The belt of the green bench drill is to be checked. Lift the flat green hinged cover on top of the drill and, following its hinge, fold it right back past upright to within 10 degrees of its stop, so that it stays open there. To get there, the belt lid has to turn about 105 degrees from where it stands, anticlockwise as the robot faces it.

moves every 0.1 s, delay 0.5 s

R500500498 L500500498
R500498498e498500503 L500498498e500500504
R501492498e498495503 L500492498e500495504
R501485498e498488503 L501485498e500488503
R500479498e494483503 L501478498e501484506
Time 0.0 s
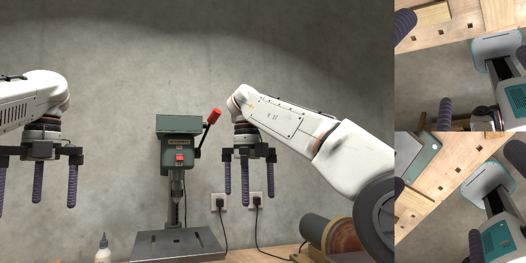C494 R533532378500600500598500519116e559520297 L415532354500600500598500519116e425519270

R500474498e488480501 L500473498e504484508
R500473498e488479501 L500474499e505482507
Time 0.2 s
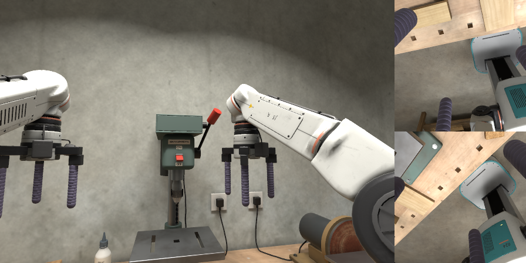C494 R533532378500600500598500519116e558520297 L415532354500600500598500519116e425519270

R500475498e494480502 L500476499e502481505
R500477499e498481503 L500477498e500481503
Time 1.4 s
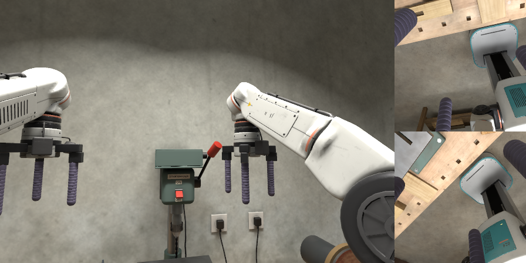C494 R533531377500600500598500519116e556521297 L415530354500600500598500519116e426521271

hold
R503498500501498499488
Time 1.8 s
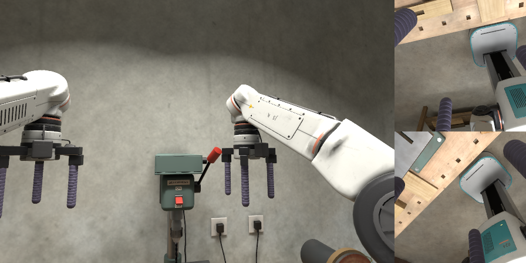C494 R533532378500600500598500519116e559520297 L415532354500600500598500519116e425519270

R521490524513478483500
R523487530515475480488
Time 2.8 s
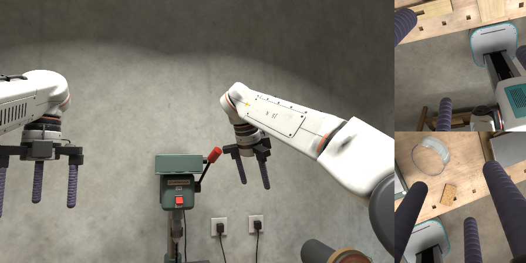C494 R548523400531586541560449561069e561519296 L415532354500600500598500519116e425519270

R489482540516472477500
R486483536516472477500
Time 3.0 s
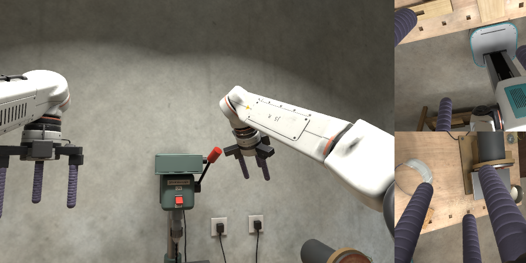C494 R550520408535577553542437565057e564519296 L415532354500600500598500519116e425519270

R483484530517472478500
R480486524518473479500e529516507
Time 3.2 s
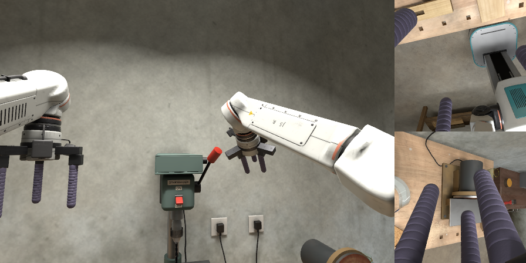C494 R551514421534561571508423563045e568520297 L415532354500600500598500519116e425519270

R478489517519473479500
R475491510520473479500
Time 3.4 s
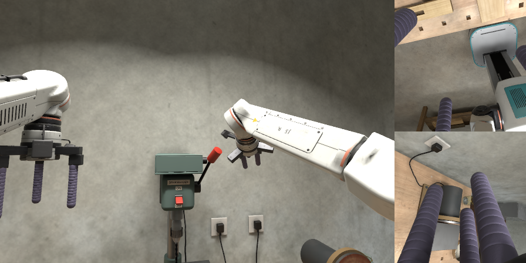C494 R549511431527548583482417553037e573522298 L415532354500600500598500519116e425519270

R476494503520475480500
R477496496519478483500
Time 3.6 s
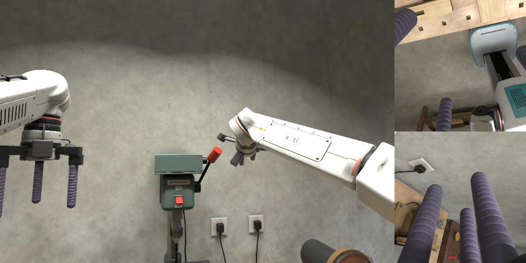C494 R546507438516534593458417538037e579525300 L415532354500600500598500519116e425519270

R480498492516481486500
R486499490512486490500
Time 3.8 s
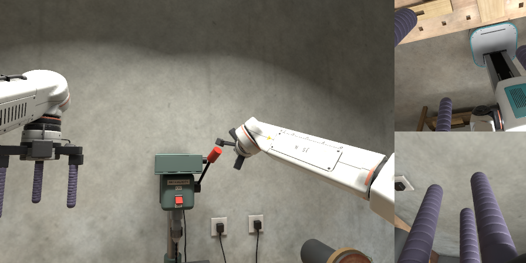C494 R542505443505523597444420522037e585527301 L415531354500600500598500519116e425519270

R492500491508491494500
R492500491507492495500
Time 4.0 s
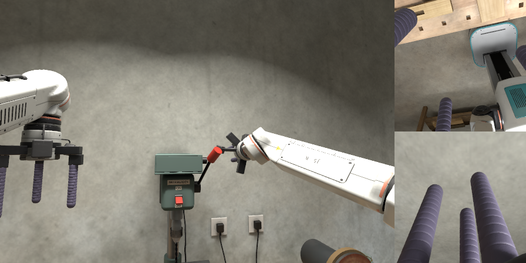C494 R535503446484507598427432493037e592532303 L415531354500600500598500519116e425519270

R492500491507493495500
R493501491506493496500
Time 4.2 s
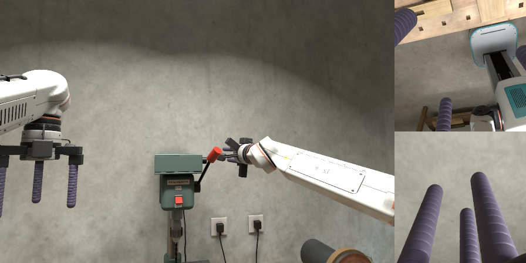C494 R531503445469497595422443473037e597536304 L415531354500600500598500519116e425519270

R492501491506493496500
R492501491507493495500
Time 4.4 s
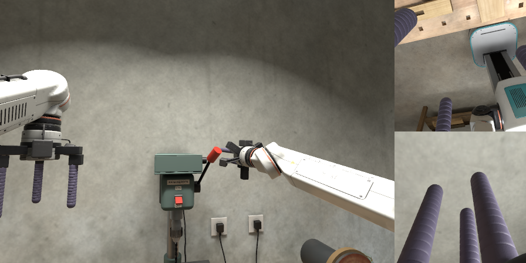C494 R528503443461492592421451462037e601539304 L415531354500600500598500519116e425519270

R492501489507493495500
R493501487508493495500
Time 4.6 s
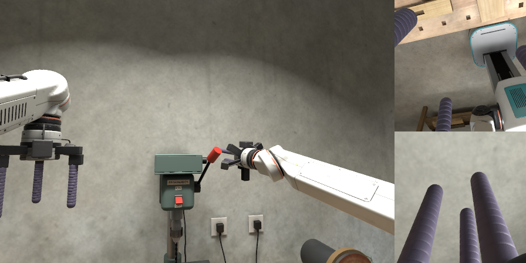C494 R527503442455489589422456455037e603541305 L415531354500600500598500519116e425519270

R493501485509492495500
R493502484509492494500
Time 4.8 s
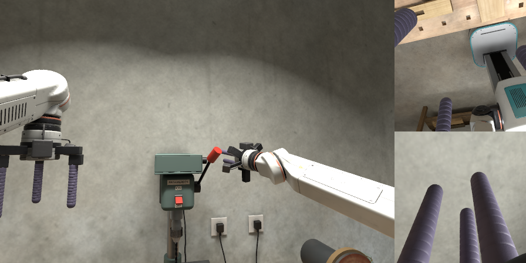C494 R526503441452487587423460451037e605543305 L415531354500600500598500519116e425519270

R493502484509493494500
R492501484509493495500
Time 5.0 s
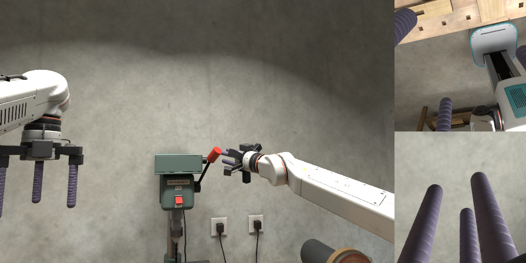C494 R525504439447485583424465445037e607547306 L415531354500600500598500519116e425519270

R491502481510491494500
R492503478512491493500
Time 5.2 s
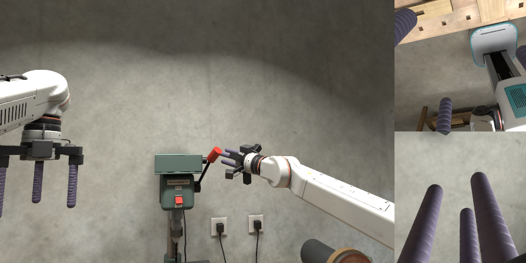C494 R523504436441482579426472438037e609552309 L415531354500600500598500519116e425519270

R493504477513491493500
R493504475513490493500
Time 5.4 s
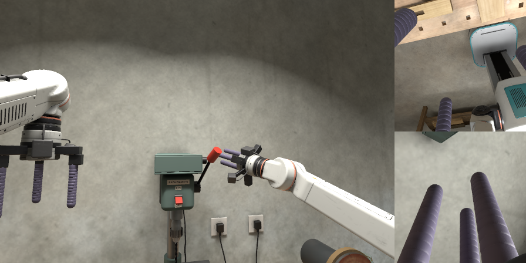C494 R522505434437480575428478434037e611560312 L415531354500600500598500519116e425519270

R494505472515489492500
R495506469517489490500
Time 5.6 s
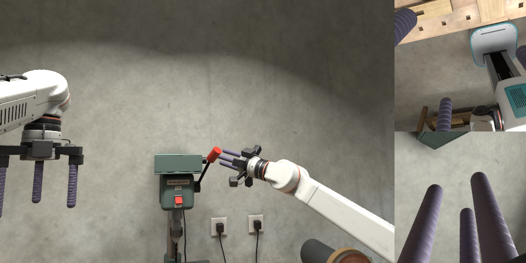C494 R520505430431477569432487428037e612566314 L415531354500600500598500519116e425519270

R497505472516491490500
R500503480513493492500
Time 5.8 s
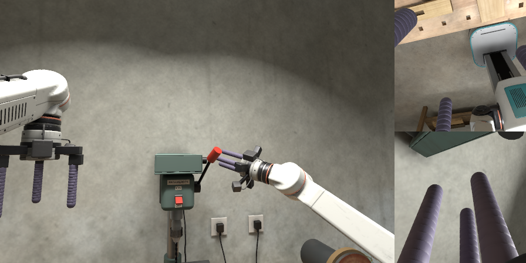C494 R519507425425475562437497423037e613573316 L415531354500600500598500519116e425519270

R500502488508496495500
hold
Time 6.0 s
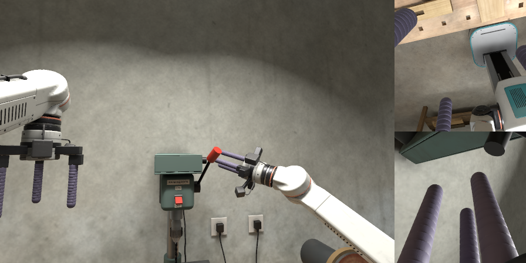C494 R518508420420474553443508418037e613579317 L415531354500600500598500519116e425519270

hold
hold
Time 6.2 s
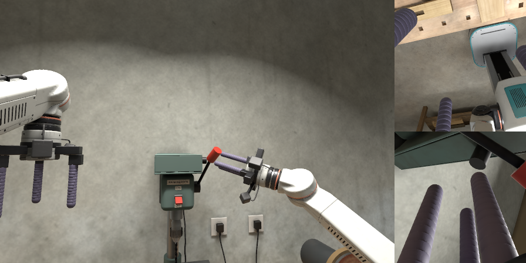C494 R518509414414474544450523416037e613584318 L415531354500600500598500519116e425519270

hold
hold
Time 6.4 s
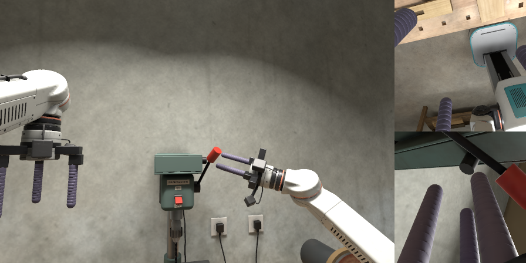C494 R518510411412475539454531417037e613586318 L415531354500600500598500519116e425519270

R498498497
R497498497
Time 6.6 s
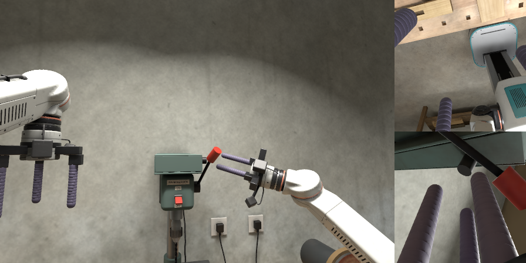C494 R518510410411475537456534417037e613587318 L415531354500600500598500519116e425519270

hold
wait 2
R489496503
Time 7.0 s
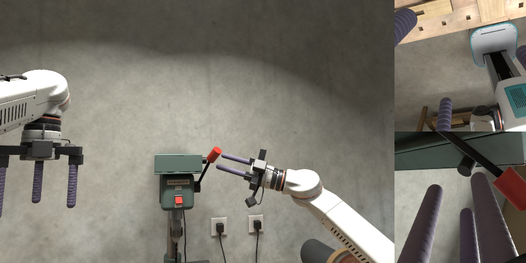C494 R518510410411475537456534417037e613586319 L415531354500600500598500519116e425519270

R480494508
R475493509
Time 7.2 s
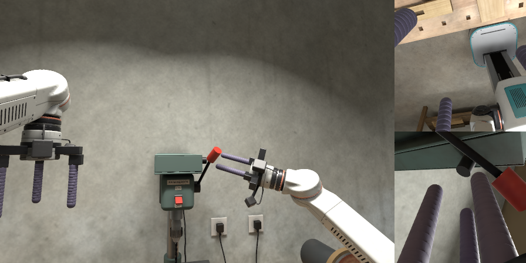C494 R518510410411475537456534417037e613586319 L415531354500600500598500519116e425519270

R476493508
R481494506
R488495503500500500482
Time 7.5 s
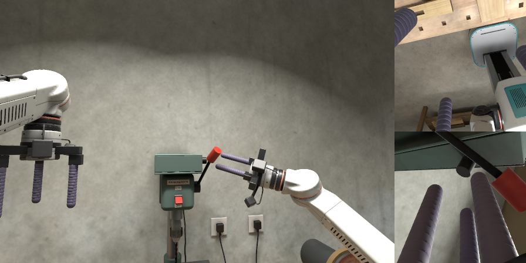C494 R518510410411475537456534417037e613586319 L415531354500600500598500519116e425519270

R494497499
R497499497
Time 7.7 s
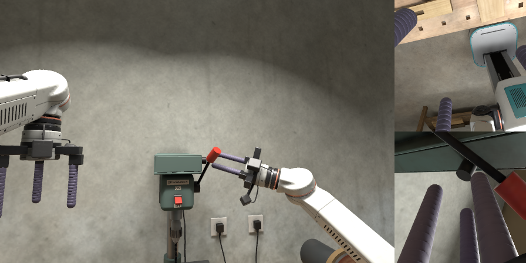C494 R513509412411475537456534417037e609585321 L415531354500600500598500519116e425519270

hold
hold
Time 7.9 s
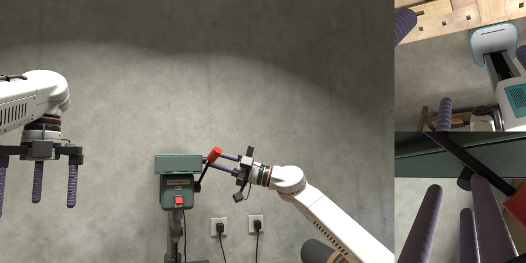C494 R510508414410475537456534417037e605583323 L415531354500600500598500519116e425519270

hold
hold
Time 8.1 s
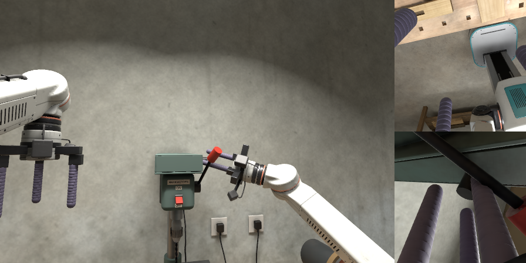C494 R506507415410475537456534417037e603582324 L415531354500600500598500519116e425519270

hold
hold
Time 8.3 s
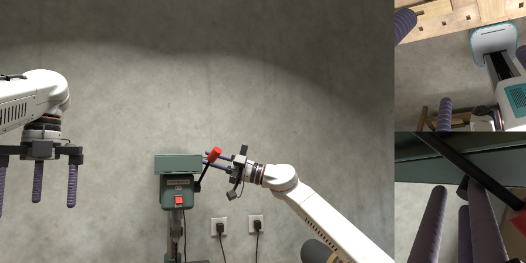C494 R505507415410475537456534417027e603582324 L415531354500600500598500519116e425519270

R497495497501501497500
R496490497502502494500
R493482496503503489500
R490476496504504486500
R486471495505505483500
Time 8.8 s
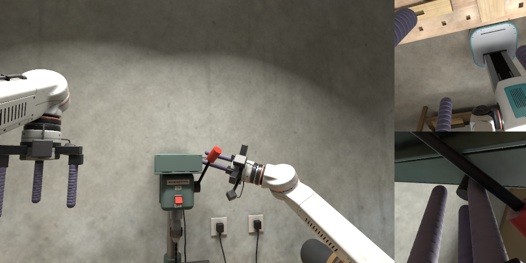C494 R505507415411475537456534417027e603582324 L415531354500600500598500519116e425519270

R483469494506506482500
R479468494507507481500
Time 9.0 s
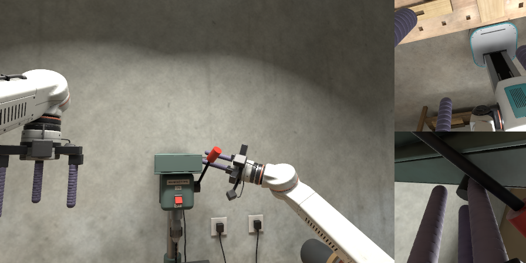C494 R505507415410476537456534417027e602581324 L415531354500600500598500519116e425519270

R476469493508508481500
R472471492510510482500
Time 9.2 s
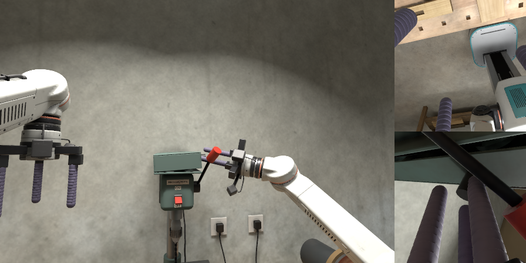C494 R504503415409483539458539418027e601575324 L415531354500600500598500519116e425519270

R470473492512511483500
R468476491515511485500
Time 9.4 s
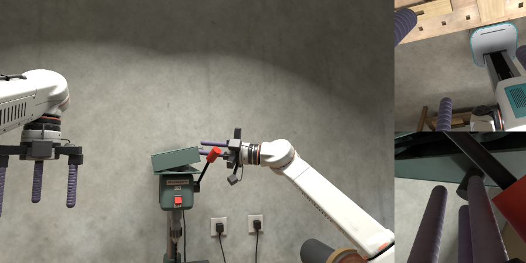C494 R502498415410494542460547421027e596565323 L415531354500600500598500519116e424519270

R466479490517512486500
R464483490517510486500
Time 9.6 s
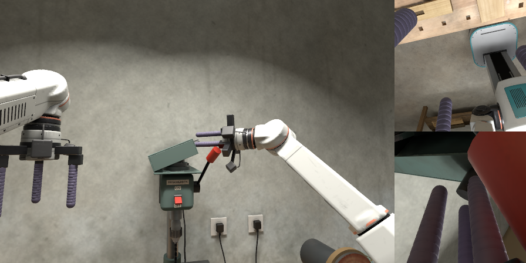C494 R498491414412505547464557426027e589553320 L415531354500600500598500519116e424519270

R463487490516507484500
R461491489516504483500
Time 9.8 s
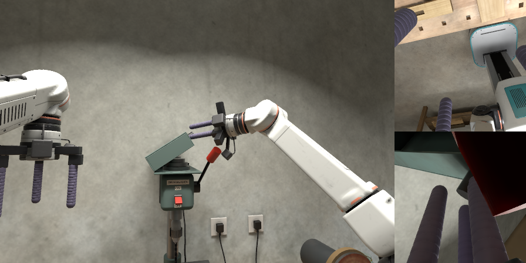C494 R493484413417513554467567434027e582544317 L415531354500600500598500519116e425519270

R460495489515503482500
R461500489514501482500
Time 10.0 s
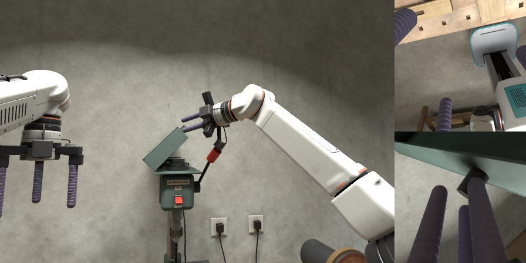C494 R487479412424516563470578445027e575537314 L415531354500600500598500519116e425519270

R462503490514500482500
R466506491513500484500
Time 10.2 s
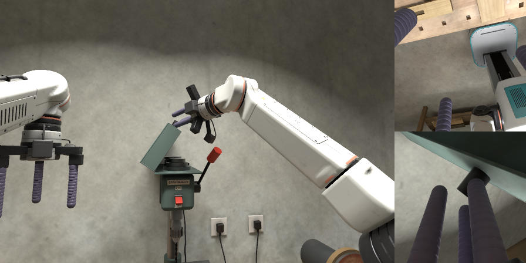C494 R480475410432515572475587458027e570532311 L415531354500600500598500519116e425519270

R471508492511499486500
R480507493508499490500
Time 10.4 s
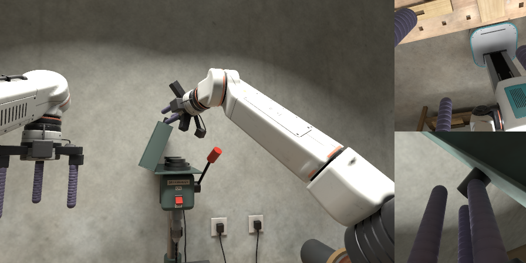C494 R472472409437514577485594470027e563529308 L415531354500600500598500519116e425519271

R486506495506499493512
R492505496504499495500
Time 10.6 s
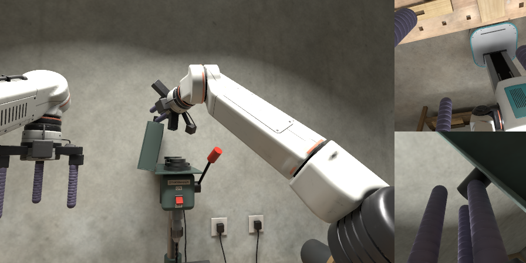C494 R463471407441514579498598481027e556527306 L415532354500600500598500519116e426519271

R495503497502499496500
R499502498
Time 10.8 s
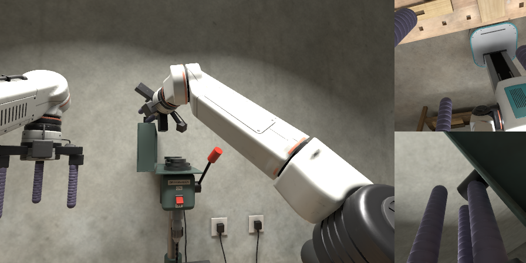C494 R456472405443513581511599492027e551526305 L415532354500600500598500519116e426519271

hold
hold
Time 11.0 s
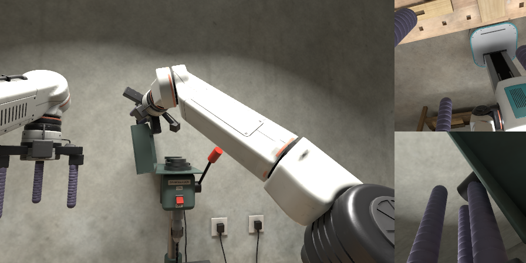C494 R450474404444512582520598499027e549526304 L415532354500600500598500519116e426519270

hold
hold
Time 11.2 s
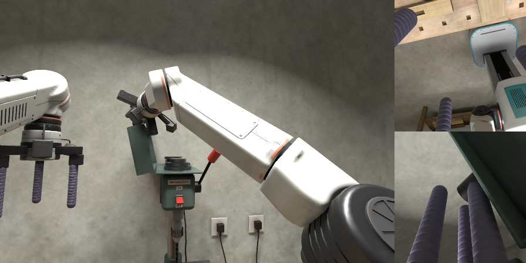C494 R448475403444512582524597503027e548526304 L415532354500600500598500519116e426519270

hold
hold
